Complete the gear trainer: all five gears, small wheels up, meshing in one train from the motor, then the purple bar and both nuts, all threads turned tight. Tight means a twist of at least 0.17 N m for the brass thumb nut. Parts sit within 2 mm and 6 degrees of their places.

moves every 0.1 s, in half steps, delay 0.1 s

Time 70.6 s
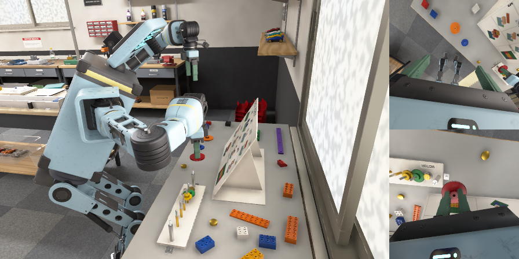C524 R495628475501600500485500599018e464578403 L492571570500600500529500404110e444534627

R471502385498450501500
R470504388498456501500e380494458
R471508393498464501500e386498471
R475514406500476500500e401498483
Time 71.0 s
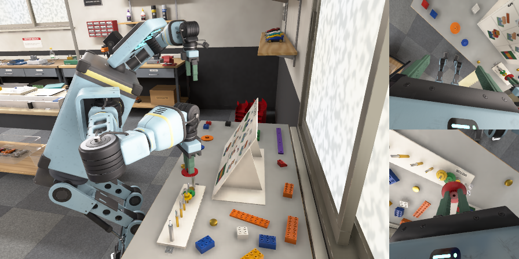C524 R488628450500600500451500587018e437577391 L492571570500600500529500404110e444534627

R480520425499486498500e424500492
R488526453497492499500
R495526477
R499518491
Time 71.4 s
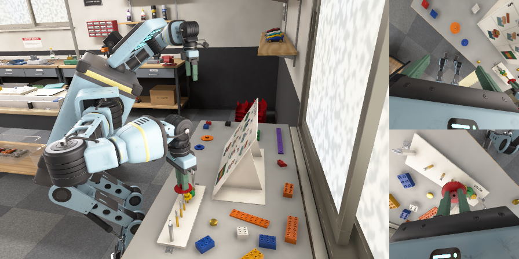C524 R483633433500600500440500580018e419576389 L492571570500600500529500404110e444534627

hold
hold
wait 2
R498502501
R498504501500502500500
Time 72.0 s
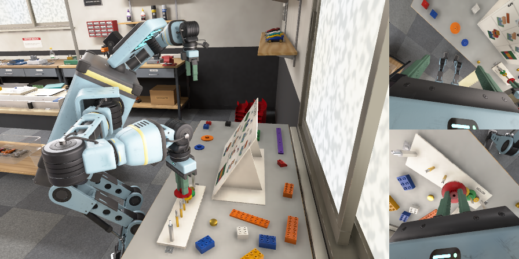C524 R483635432500600500440500580018e419576389 L492571570500600500529500404110e444534627

R500506500
R500508500
R500508500
R500510500
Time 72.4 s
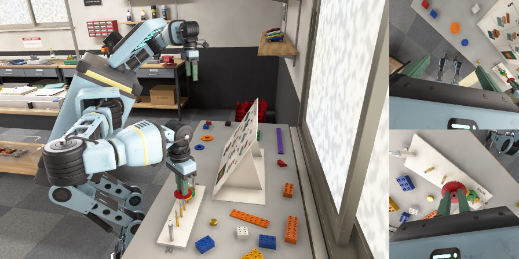C524 R483636432500600500441500581018e419576389 L492571570500600500529500404110e444534627

R500510500
R500510500
R500510500
R500510500
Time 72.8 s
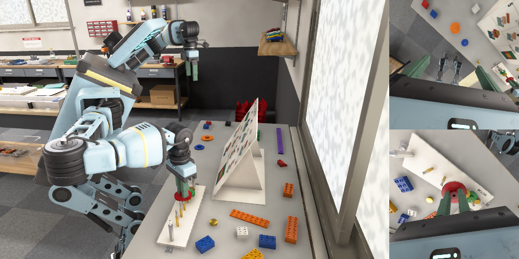C524 R483638432500600500441500581018e419576389 L492571570500600500529500404110e444534627

R500510500
R500512500
R500512500
R500510500
